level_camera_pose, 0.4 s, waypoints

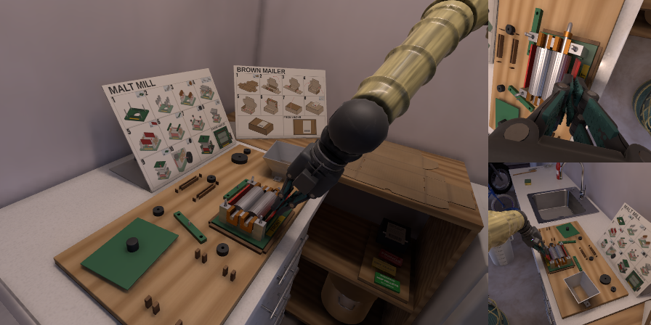R 117 347 446, -32 91 28, 77 42 -47, 3. Base. Camera 1363, 4 50 87, 100 -9 0
R529587362468591528577542453003 B500500500

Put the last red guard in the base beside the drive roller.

R529588362469591527578541452000
